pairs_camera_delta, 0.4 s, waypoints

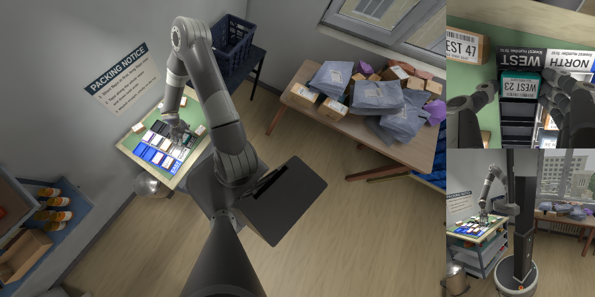R -272 -77 1028, 1 38 93, -44 83 -33, 78, tips 0 -52 176, 30 47 178, 0 50 178, -30 49 178. Base. Camera 984, 0 -36 -93

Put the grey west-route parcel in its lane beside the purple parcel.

position x=+0 y=-1 z=-3 rotation rx=+0.3 ry=+0.0 rz=+0.0 grip=+5 thumb thumb_x=+0 thumb_y=-3 thumb_z=+0 index index_x=+0 index_y=+5 index_z=+0 middle middle_x=+0 middle_y=+2 middle_z=+0 ring ring_x=+0 ring_y=+4 ring_z=+0
